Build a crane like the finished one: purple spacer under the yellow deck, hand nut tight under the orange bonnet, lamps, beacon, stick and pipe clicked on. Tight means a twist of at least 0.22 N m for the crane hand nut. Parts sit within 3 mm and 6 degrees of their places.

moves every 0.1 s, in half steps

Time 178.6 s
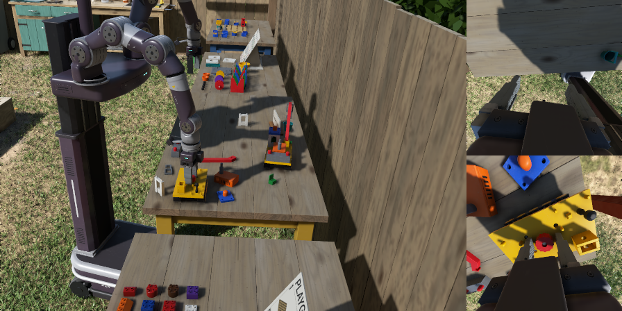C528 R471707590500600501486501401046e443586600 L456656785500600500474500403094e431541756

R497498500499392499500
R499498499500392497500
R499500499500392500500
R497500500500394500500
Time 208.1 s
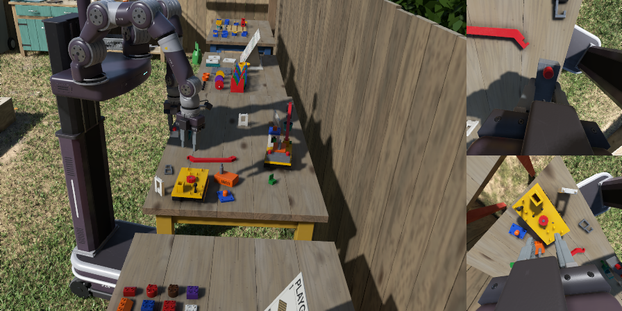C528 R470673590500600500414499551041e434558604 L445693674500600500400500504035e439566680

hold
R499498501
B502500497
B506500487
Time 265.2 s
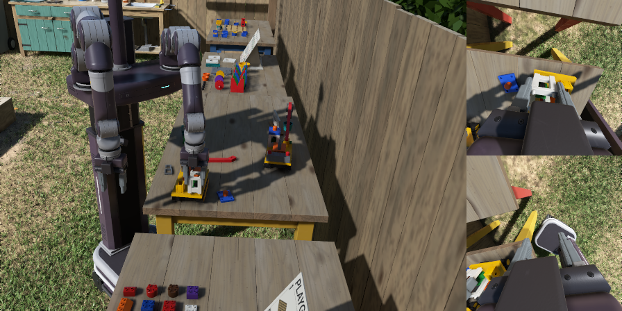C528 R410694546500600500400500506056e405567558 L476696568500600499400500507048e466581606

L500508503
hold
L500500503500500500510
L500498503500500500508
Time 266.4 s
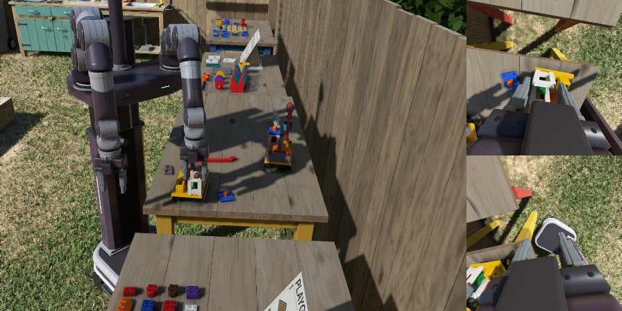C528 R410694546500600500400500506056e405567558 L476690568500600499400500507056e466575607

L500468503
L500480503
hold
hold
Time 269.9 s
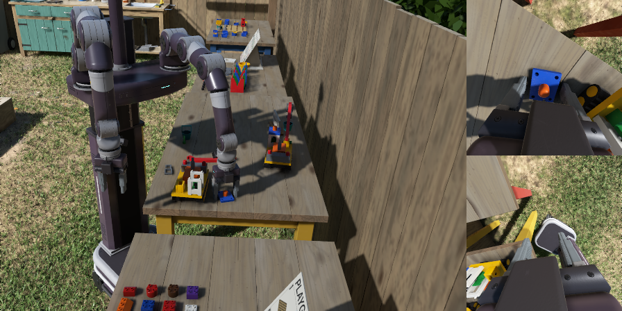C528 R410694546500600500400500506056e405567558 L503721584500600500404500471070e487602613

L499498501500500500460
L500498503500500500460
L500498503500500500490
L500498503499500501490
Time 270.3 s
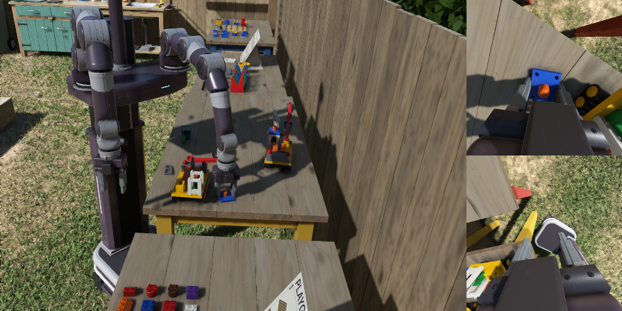C528 R410694546500600500400500506056e405567558 L503721584500600501404500471051e487602613

L499498501499500501490
hold
hold
hold
hold
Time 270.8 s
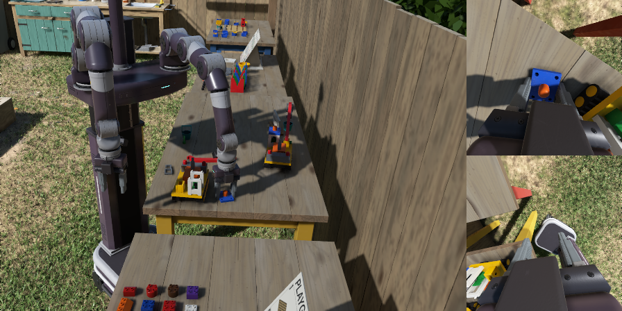C528 R410694546500600500400500506056e405567558 L503721584500600500404500471051e487602613

L500476503
L499452501499502499500
L497430500500506500500
L492416500501512501500
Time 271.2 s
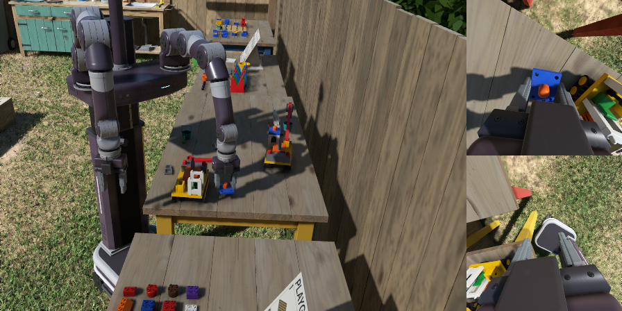C528 R410694546500600500400500506056e405567558 L503709584500600499403500474051e487593613

L483406497503516500500
L473402492501518499500
L461404488500520500500
L447412481501522501500
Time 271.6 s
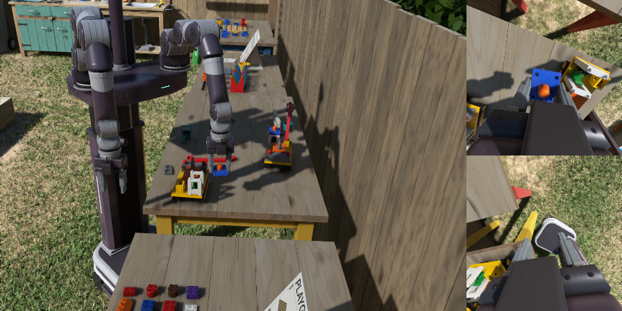C528 R410694546500600500400500506056e405567558 L496689581501600499401501488051e481573614

L433424475501524501500
L424442472501522501500
L424474472501518501500
L431508474500516503500
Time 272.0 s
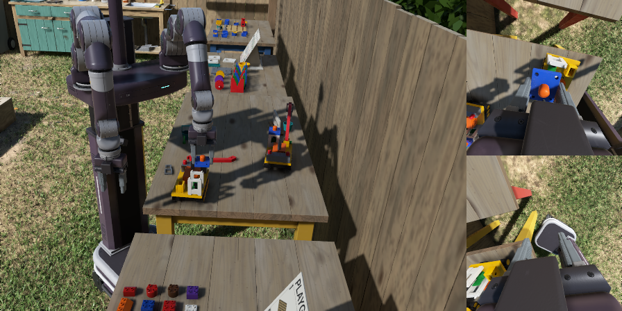C528 R410694546500600500400500506056e405567558 L480680575501600500400501503051e470564613

L455530485499510501500
L483536497
L496524501499502501500
hold
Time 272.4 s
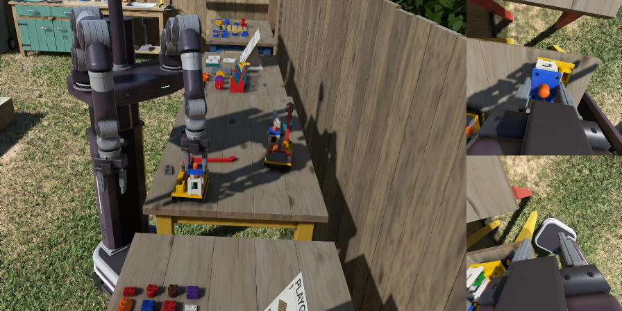C528 R410694546500600500400500506056e405567558 L476686574500600500400500507051e467569609

L498498504500500500500
hold
L500498503
hold
hold
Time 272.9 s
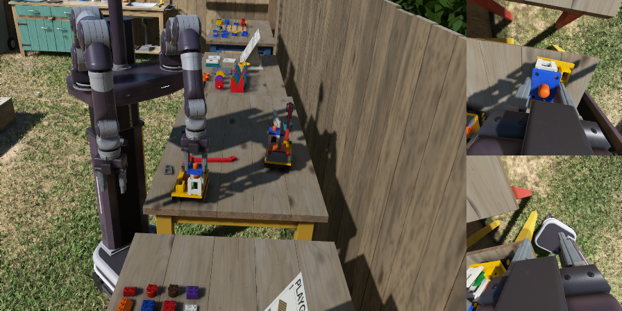C528 R410694546500600500400500506056e405567558 L476686574500600500400500507051e467569609

L501506504
L500512506
L500512506
L500510503
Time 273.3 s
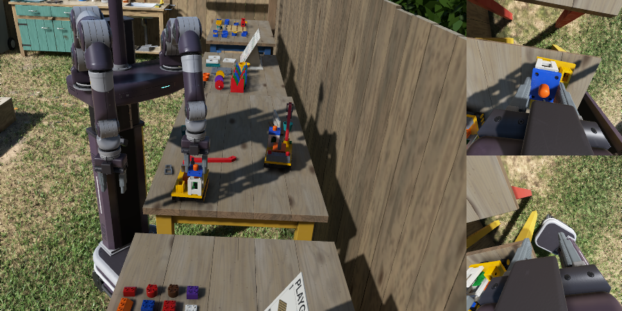C528 R410694546500600500400500506056e405567558 L476688574500600500400500506051e467571609

hold
hold
hold
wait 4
L500502503499502499500
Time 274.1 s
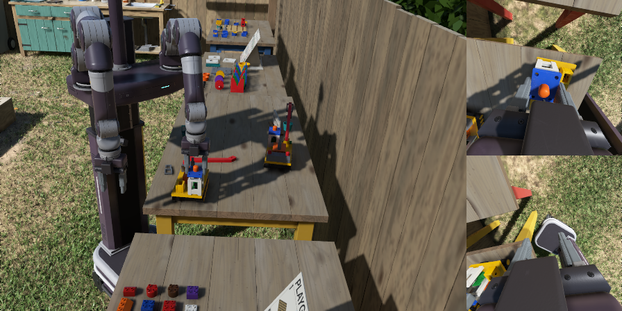C528 R410694546500600500400500506056e405567558 L476689574500600500400500506051e467572609

L501506504
L500508506
L500506503
hold
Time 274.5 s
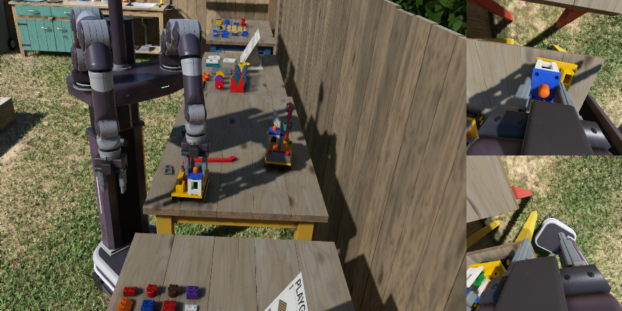C528 R410694546500600500400500506056e405567558 L476691574500600500400500507051e467573608

L500500503
hold
hold
L500500503
L500502503
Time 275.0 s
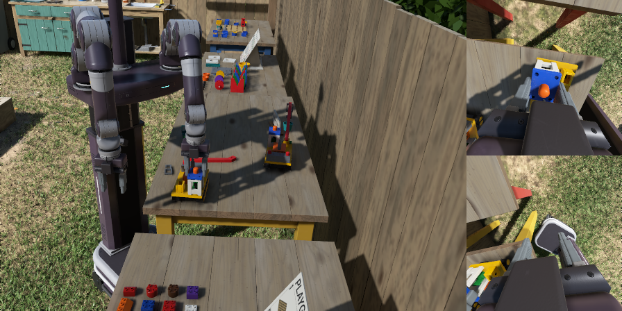C528 R410694546500600500400500506056e405567558 L476691574500600500400500507051e467573608

hold
L501500501500500500510
L500498503500500500508
L500498503
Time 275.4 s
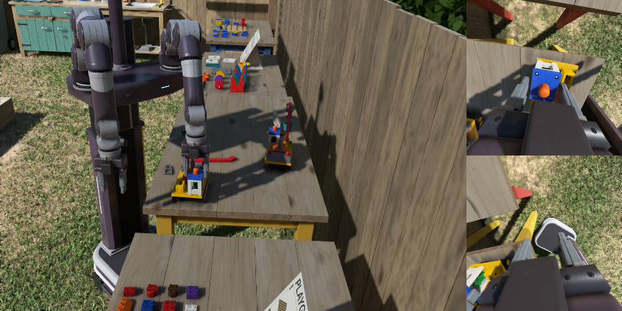C528 R410694546500600500400500506056e405567558 L476692574500600500400500507059e467574608

hold
L500496503
L500488503
L500478503
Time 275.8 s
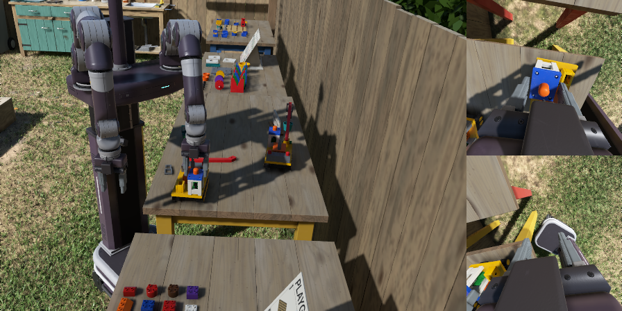C528 R410694546500600500400500506056e405567558 L476691574500600500400500507059e467573608

L500468503
L500464503
L500464503
L500470503
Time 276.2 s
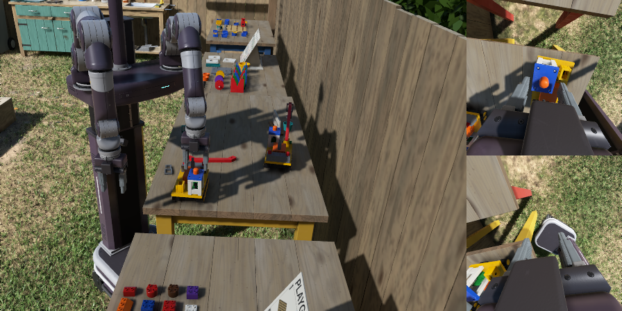C528 R410694546500600500400500506056e405567558 L476684574501600500400501507059e466567610

L499482501
hold
hold
hold
hold
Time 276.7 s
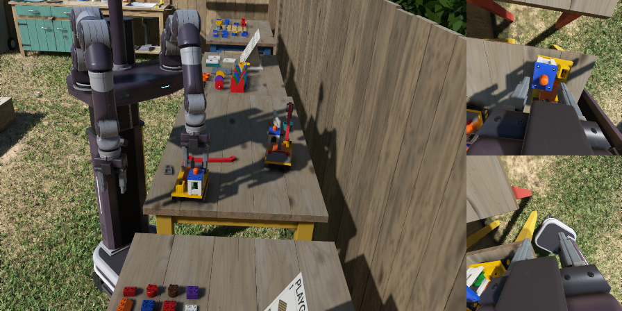C528 R410694546500600500400500506056e405567558 L476682574500600500400500507059e466566611

L506494524500506500478
L513492546500514500500
L521494566500522500500
L525498581500530500500
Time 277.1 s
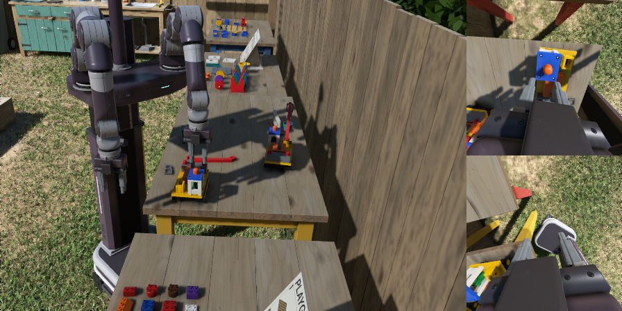C528 R410694546500600500400500506056e405567558 L479681583500600500402500517037e469562614

L527504593500538500500
L528508597501542499500
L528510597501544499500
L527510596501548499500
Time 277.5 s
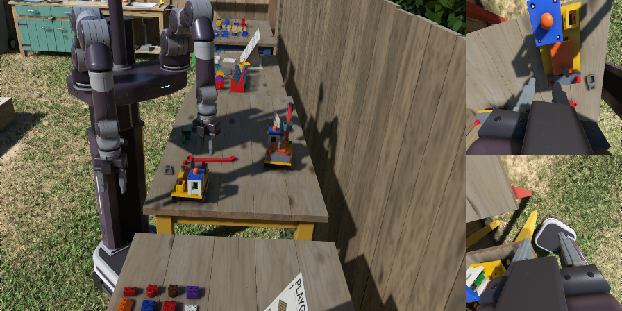C528 R410694546500600500400500506056e405567558 L485682603501600500412501547037e477558620

L527510590501546499500
L525510581500542500500
L526512580500544500500
L527516587501548499500
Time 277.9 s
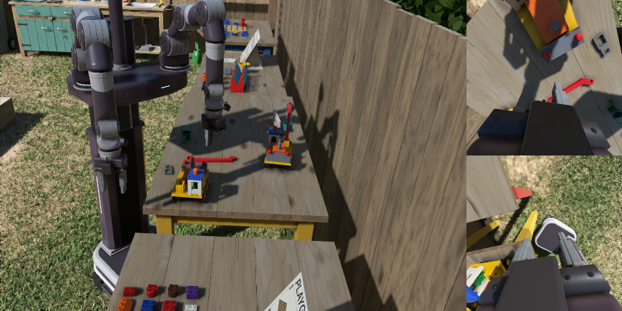C528 R410694546500600500400500506056e405567558 L490685622500600499433501574037e486559629

L528518594501550499500
L527522596501548499500
L528528591503546497500
L529536589503542497500
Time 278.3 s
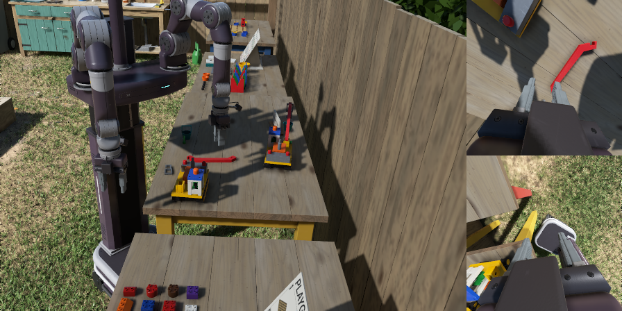C528 R410694546500600500400500506056e405567558 L496691642500600499465501594037e490564648

L525546576501538499500
L521556560501532499500
L516556540501524499500
L508546520501512499500
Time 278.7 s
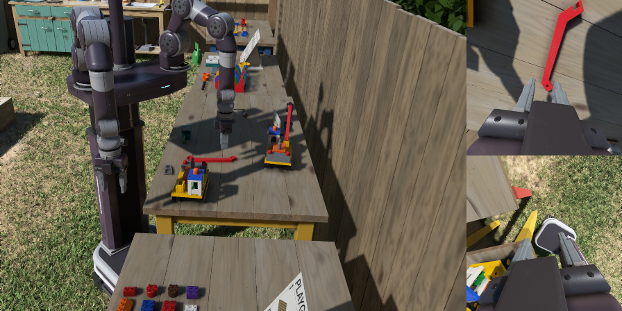C528 R410694546500600500400500506056e405567558 L500703655499600499488501599037e494576659

L504530507502504496500
L501512501
hold
L500498503500500500500
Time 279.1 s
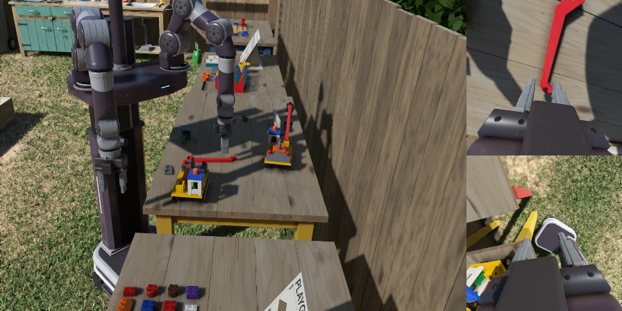C528 R410694546500600500400500506056e405567558 L501707656501600500490500600037e492581660

hold
hold
L500498500
hold
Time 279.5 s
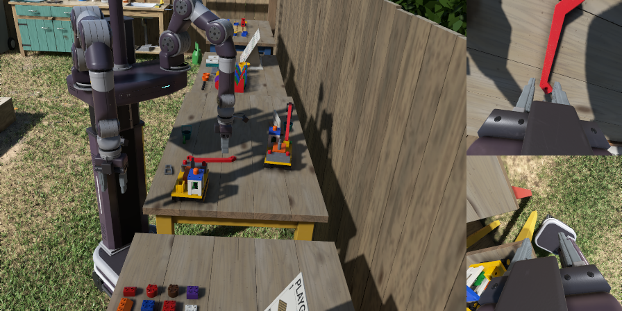C528 R410694546500600500400500506056e405568558 L501707656500600500491500600037e492580660

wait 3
L499500501
hold
L499500499
hold
hold
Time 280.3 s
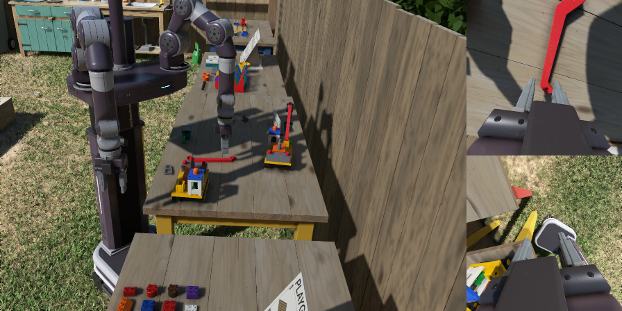C528 R410694546500600500400500506056e405567558 L501707656500600500490500600037e492581660

hold
L496518504
L491536505500502500500
L491546505
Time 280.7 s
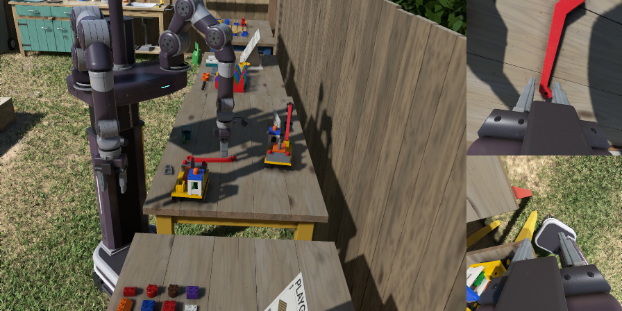C528 R410694546500600500400500506056e405567558 L500713656500600500491500600037e492585660

L497546503
L499538501
L499528501
L499512501
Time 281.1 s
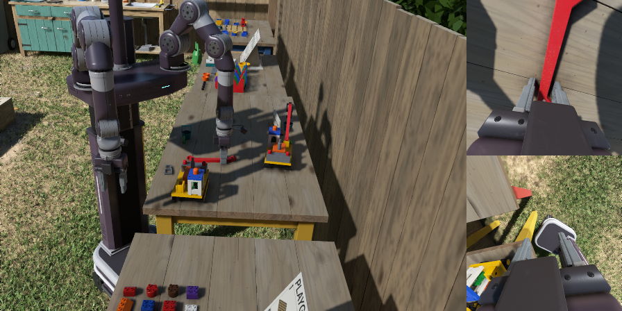C528 R410694546500600500400500506056e405567558 L500721656500600500491500600037e492594660

L499502501
hold
hold
L500498500500500500463
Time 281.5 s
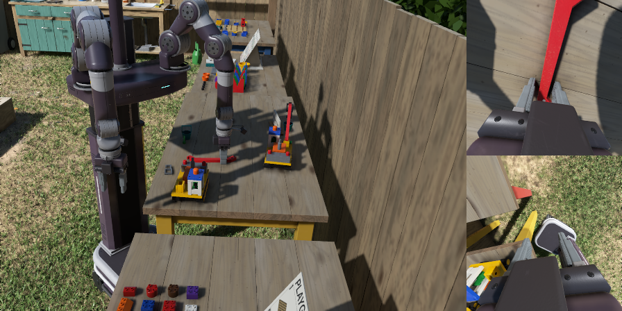C528 R410694546500600500400500506056e405567558 L500721656500600500491500600034e491594661

hold
hold
hold
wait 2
R499478501 L499478501
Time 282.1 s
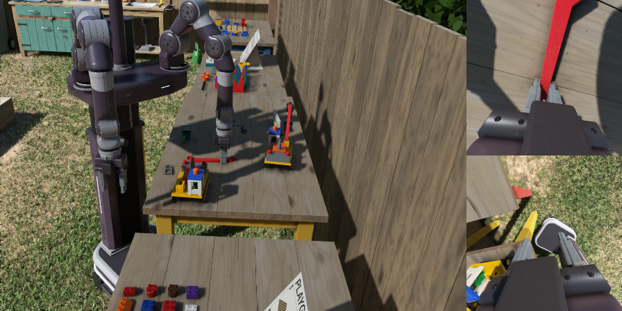C528 R410693546500600500400500506056e405567558 L500720656500600500491500600017e491594660

R499456501 L499454501
R497440503 L497438503
R497434503 L497434503
R498452504 L499452501
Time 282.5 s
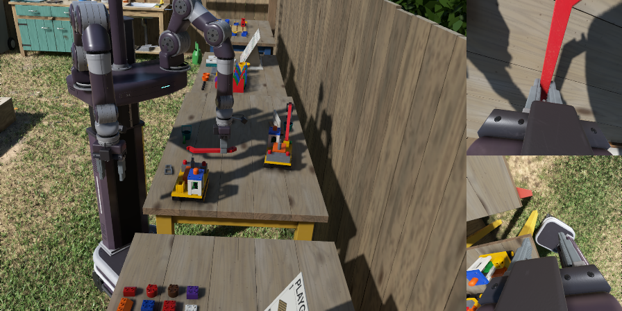C528 R410680547500600499400500506056e403557563 L500707656501600500491500600017e491582661

R500476503 L499476501
R501490499 L500492500
hold
R499498501501500499500
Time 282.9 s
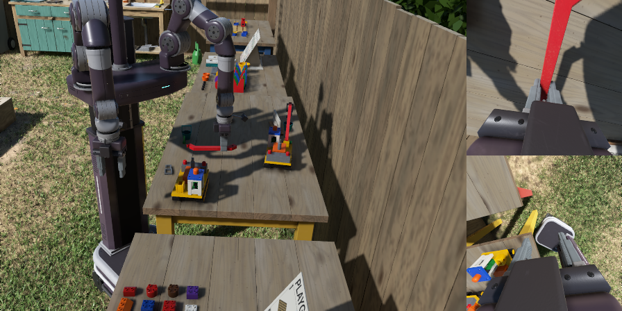C528 R410679547500600500400500506056e402554564 L500706656500600500491500600017e491579660

R497498503
hold
hold
B499495505
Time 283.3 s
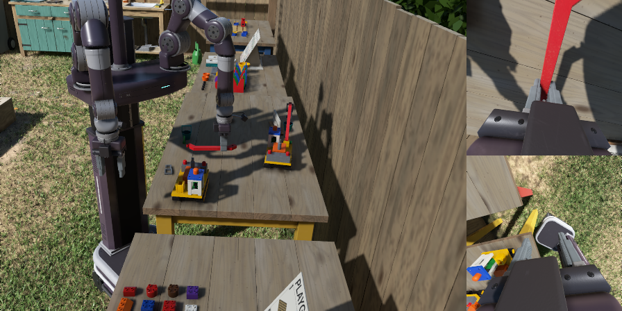C528 R410679547500600500400500506056e402554564 L500706656500600500491500600017e491579660

B497487514
B494478523
B492470532
B491462541
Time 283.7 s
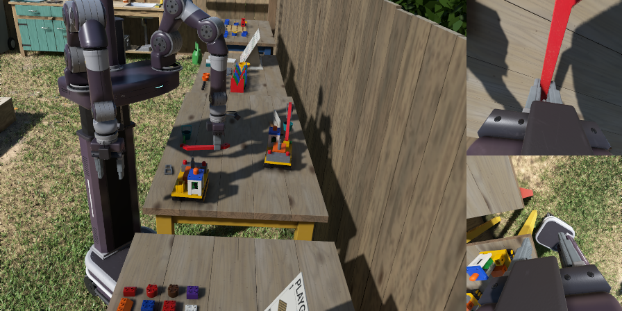C528 R409678542500600500400500498056e400554559 L490706659500600500483500599017e483579662

B489454549
B488448556
B487443561
B487439565
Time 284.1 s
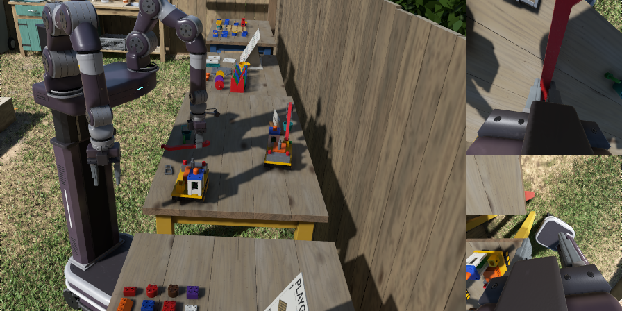C528 R410678532500600500402500480056e398554548 L468706661500600500466500594017e462579663

B486436569
B486434571
B486434571
L500498500 B486434570
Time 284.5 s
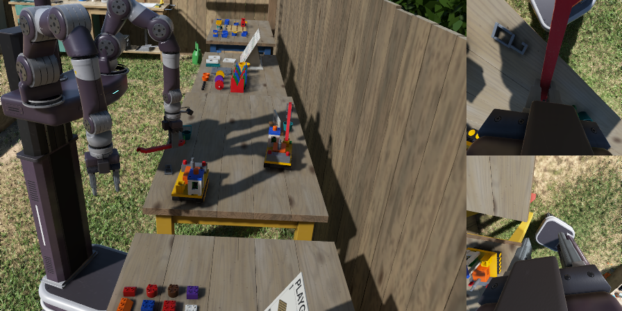C528 R412678519500600500409500460056e398554533 L442706658500600500446500584017e436579659

B486437568
B487439565
B488444559
B489450554
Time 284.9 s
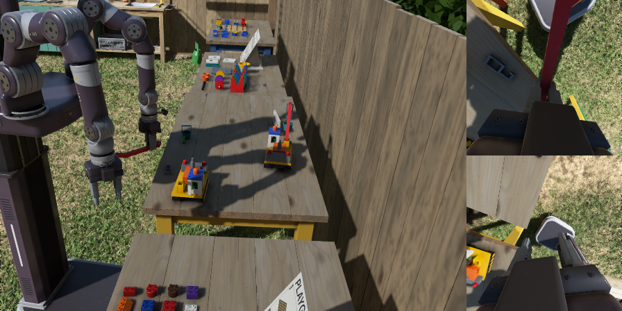C528 R417679508500600501418500443056e400554519 L419705650500600500431500573017e413579650

B490457547
B491464539
B493472530
B495480521
